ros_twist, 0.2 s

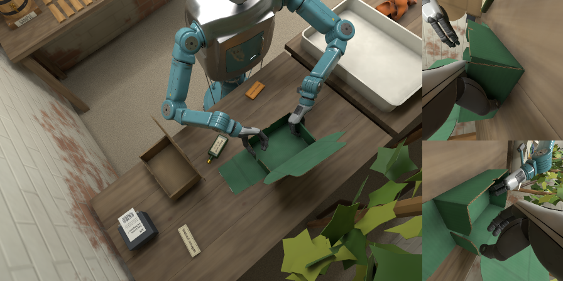R 591 -201 896, 77 -2 -64, -3 100 -7, 30, tips 15 24 124, 21 69 125, 4 69 125. L 586 31 802, 53 2 -85, -15 99 -7, 5, tips 10 -35 123, 21 -54 123, 4 -57 124. Base. Camera 855 -440 1927, -36 8 -93, 48 87 -11

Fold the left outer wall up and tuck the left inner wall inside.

right_twist: {linear: {x: 0.020, y: -0.004, z: -0.037}, angular: {x: 0.00, y: -0.01, z: -0.02}}
right_gripper: {position: 0.030}
right_thumb: {thumb_x: 0.000, thumb_y: 0.000, thumb_z: 0.000}
right_index: {index_x: 0.000, index_y: 0.000, index_z: 0.000}
right_middle: {middle_x: 0.000, middle_y: 0.000, middle_z: 0.000}
left_twist: {linear: {x: 0.001, y: 0.001, z: 0.008}, angular: {x: 0.00, y: 0.00, z: 0.00}}
left_gripper: {position: 0.000}
left_thumb: {thumb_x: 0.000, thumb_y: 0.000, thumb_z: 0.000}
left_index: {index_x: 0.000, index_y: 0.000, index_z: 0.000}
left_middle: {middle_x: 0.000, middle_y: 0.000, middle_z: 0.000}
cmd_vel: {linear: {x: 0.000, y: 0.000}, angular: {z: 0.00}}
